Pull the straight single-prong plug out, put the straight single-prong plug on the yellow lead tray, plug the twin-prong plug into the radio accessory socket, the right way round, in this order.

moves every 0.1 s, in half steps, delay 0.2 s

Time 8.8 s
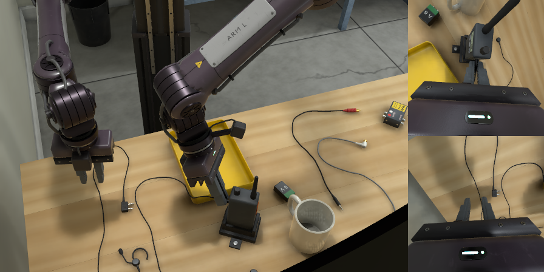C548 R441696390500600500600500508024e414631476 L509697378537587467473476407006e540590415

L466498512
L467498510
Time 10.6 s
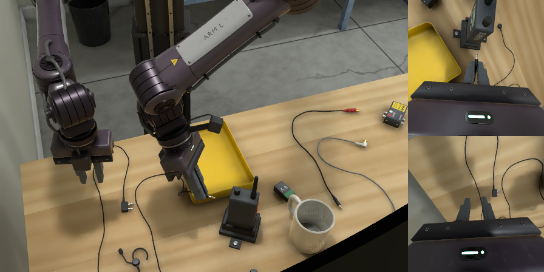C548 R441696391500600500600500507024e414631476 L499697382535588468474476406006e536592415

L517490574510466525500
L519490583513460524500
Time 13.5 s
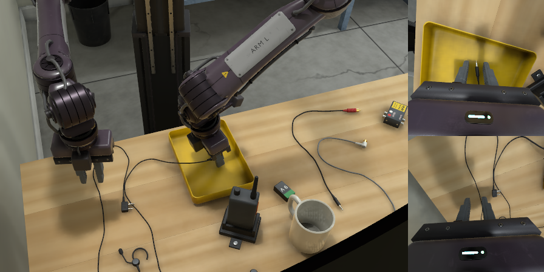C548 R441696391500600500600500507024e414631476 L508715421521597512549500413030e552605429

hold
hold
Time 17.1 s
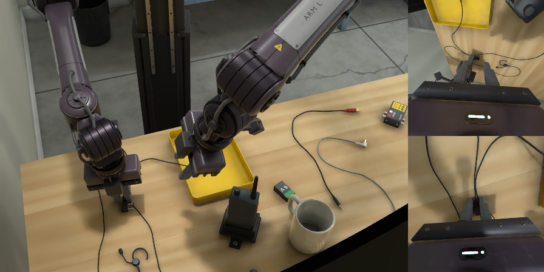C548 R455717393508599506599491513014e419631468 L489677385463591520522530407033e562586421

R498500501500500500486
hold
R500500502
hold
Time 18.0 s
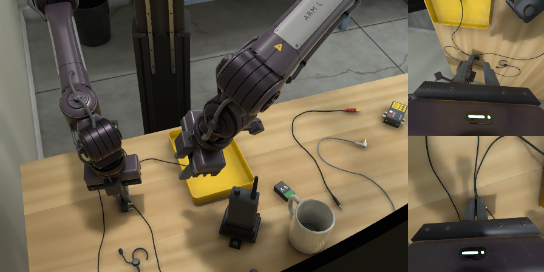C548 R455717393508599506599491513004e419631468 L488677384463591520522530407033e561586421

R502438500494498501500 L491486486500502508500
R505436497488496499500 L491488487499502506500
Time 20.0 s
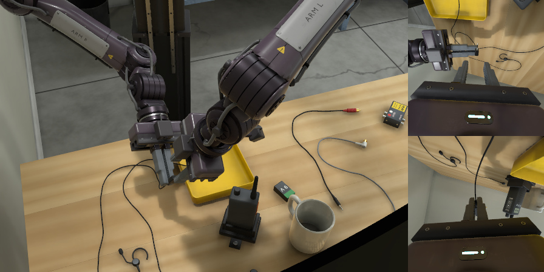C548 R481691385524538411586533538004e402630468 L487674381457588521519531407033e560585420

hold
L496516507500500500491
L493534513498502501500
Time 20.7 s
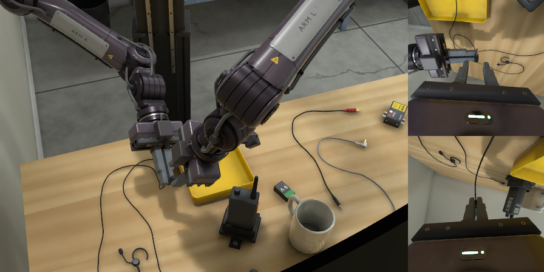C548 R481691385524539411586533538004e402630468 L485682383457588520517530406024e558588420

L492512506
hold
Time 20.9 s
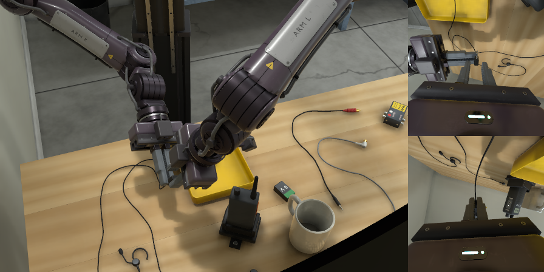C548 R481691385524539411586533538004e402630468 L484684383457588520517530406024e557589420

hold
hold
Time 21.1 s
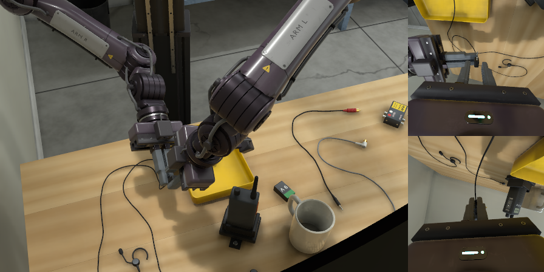C548 R481691385524539411586533538004e402630468 L483685384457588520517530406024e556590420

L500498502500502500476
hold
hold
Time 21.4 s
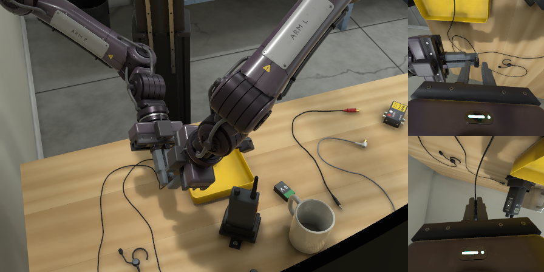C548 R481691385524539411586533538004e402630468 L483685384457588520517530406024e556590420

hold
L500498502
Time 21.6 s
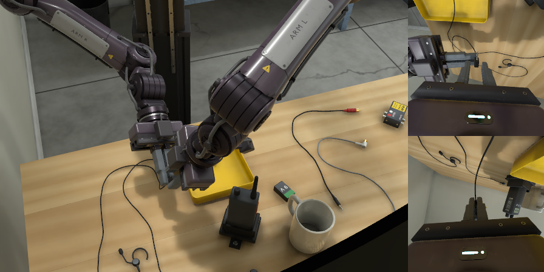C548 R481691385524539411586533538004e402630468 L483685384457588521517530406024e556590420

hold
hold
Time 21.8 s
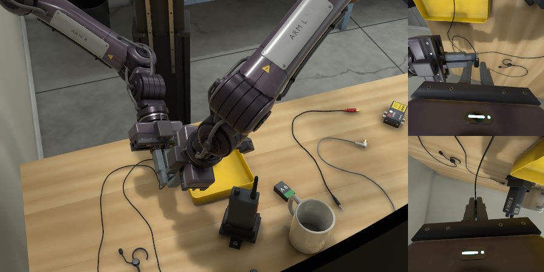C548 R481691385524539411586533538004e402630468 L483685384457588521517530406009e556589420

hold
hold
R500500502498500500500
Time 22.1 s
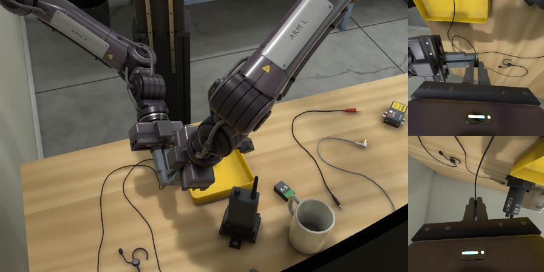C548 R481691385524539411586533538004e402630468 L483685384457588521517530406008e556589420

hold
hold
hold
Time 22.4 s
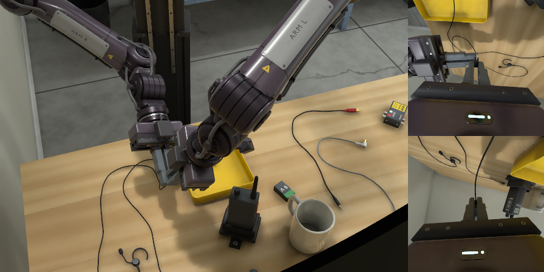C548 R481692385525538411586533538004e402630468 L483685384457588520517530406008e556589420

R500498502500500500520
hold
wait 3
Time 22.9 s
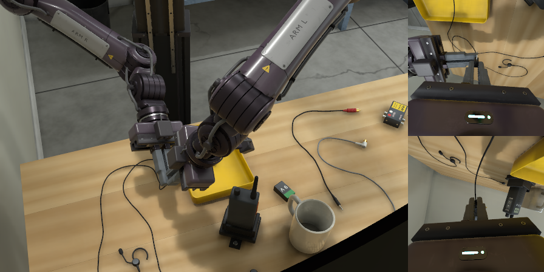C548 R482691385525538411586533538004e402630468 L483685384457588521517530406008e556589420

hold
hold
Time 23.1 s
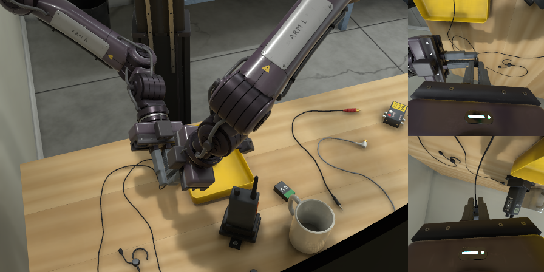C548 R482692385525538411586533538023e402630468 L483685384457588521517530406008e556589420

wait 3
R493492519
R487486536e477498509
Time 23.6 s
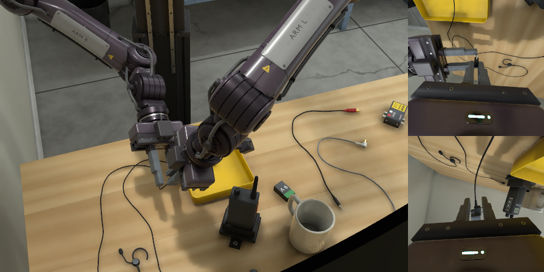C548 R482691385525538411586533538024e402630468 L483685384457588521517530406008e556589420

R480478549
R475474554 L501498502499500498500
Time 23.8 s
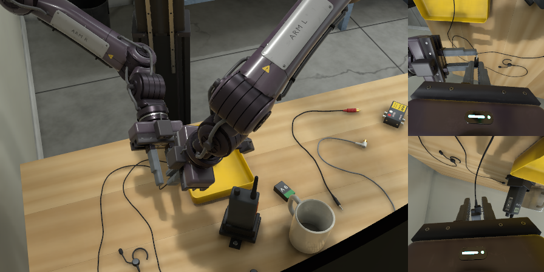C548 R481691387525538411586533538024e400629469 L483685384457588521517530406008e556590420

R476478548 L508504500496508493500
R480484532 L518510500491516487500
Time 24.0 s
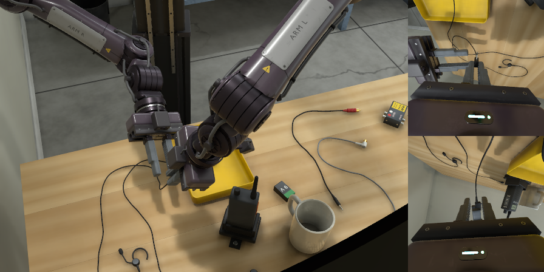C548 R478688393525538411586533538024e396629472 L483685384457588521517530406008e556590420

R490492514 L529514499484526482500
R497496503 L538520497479534474500
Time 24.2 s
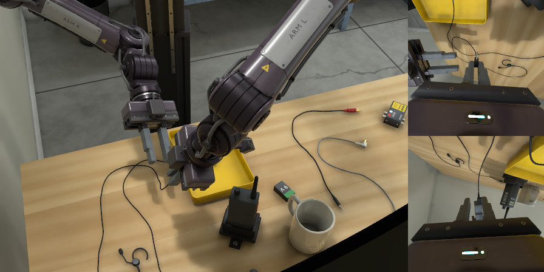C548 R476686397525538411586533538024e393628474 L485686384461590520514527405008e555589419

L543522494476538472500
L545520494474538471500
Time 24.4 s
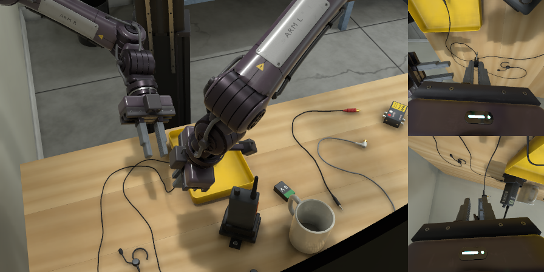C548 R475685398525538411586533538024e392628474 L488688383470594518505520402008e554587418

L544518496476538472500
L542516496479534474500
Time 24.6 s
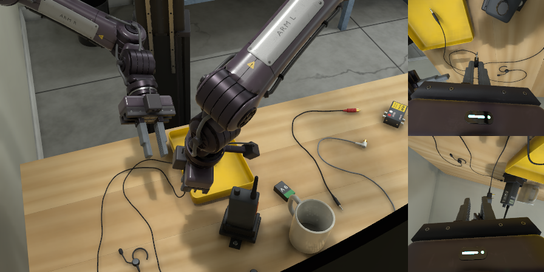C548 R475685398525538411586533538024e392628474 L493691382483598512492511401008e553585416

L543510492485522484500
R500500502 L541504491494508492500
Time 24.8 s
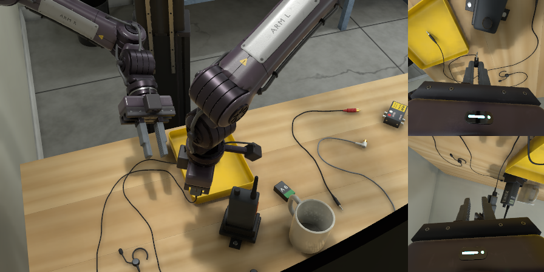C548 R475685398525538411586533538024e392628474 L498693382495600506479504402008e552584416

L526500496
hold
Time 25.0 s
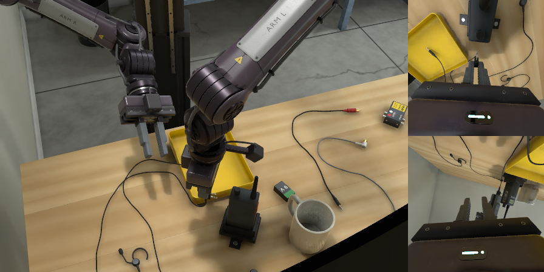C548 R475685398525538411586533538024e392628474 L503694380500600501472501404008e554583416

L500498502
hold
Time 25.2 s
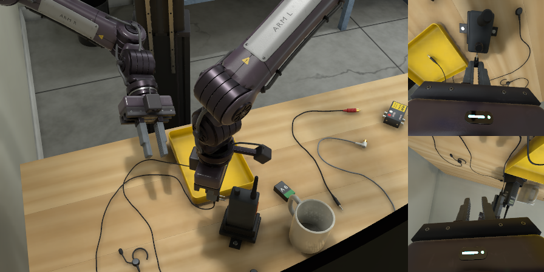C548 R475685398525538411586533538024e392628474 L505694380500600501472501404008e554583416

hold
hold
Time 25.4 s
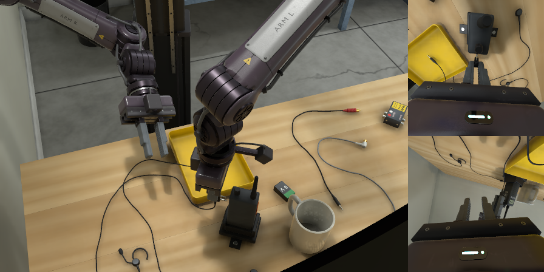C548 R475685398525538411586533538024e392628474 L505694380500600501473501404008e554583416

L504498501
L508496500500502500500
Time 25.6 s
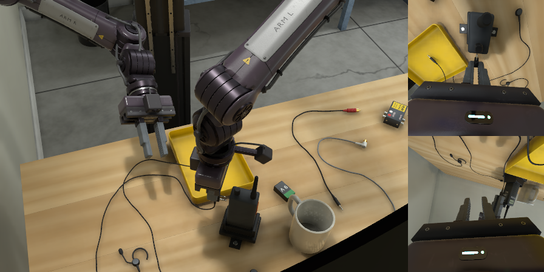C548 R475685398525538411586533538024e392628474 L505694380500600501473501404008e554583416

L511496498
L508498500
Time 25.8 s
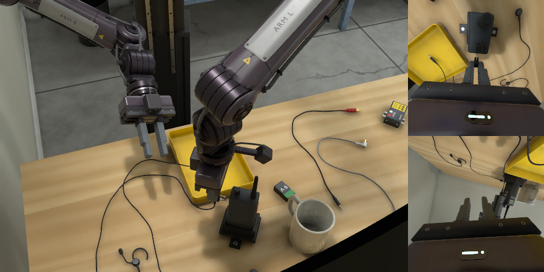C548 R475685398525538411586533538024e392628474 L505694380500600501472501404008e555583416

L506500499
L504502499
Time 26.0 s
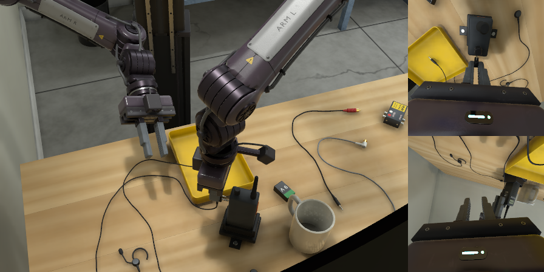C548 R475685398525538411586533538024e392628474 L507693379500600501472501404008e555583416

L506502499
L504502501
